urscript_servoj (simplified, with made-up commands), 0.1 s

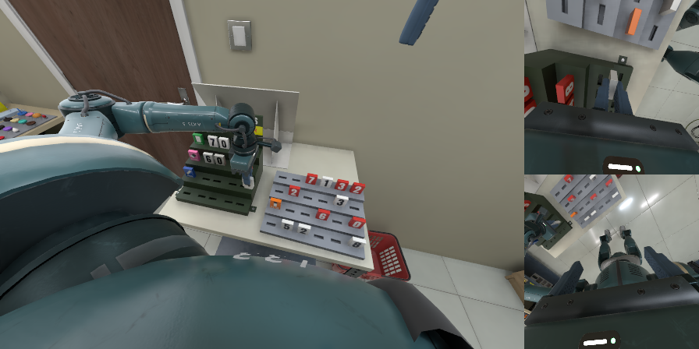R joints 154 13 -101 86 -29 100 -108, 288 -3 539, 0 0 -100, 0 -100 0, 110. L joints 69 73 -79 122 -100 85 -20, 365 308 133, 0 -1 -100, -93 -37 0, 11. Torso joints 488. Base. Head 37 47. Camera 93 48 556, 55 41 -73, 60 -80 0
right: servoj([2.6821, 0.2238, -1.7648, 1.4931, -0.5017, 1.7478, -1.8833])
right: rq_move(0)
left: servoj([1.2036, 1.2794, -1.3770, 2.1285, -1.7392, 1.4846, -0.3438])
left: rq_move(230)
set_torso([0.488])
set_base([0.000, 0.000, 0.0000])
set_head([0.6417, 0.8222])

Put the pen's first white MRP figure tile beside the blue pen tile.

left: servoj([1.1690, 1.4429, -1.3678, 2.1178, -1.7201, 1.4218, -0.5000])
left: rq_move(255)
set_head([0.6395, 0.8203])
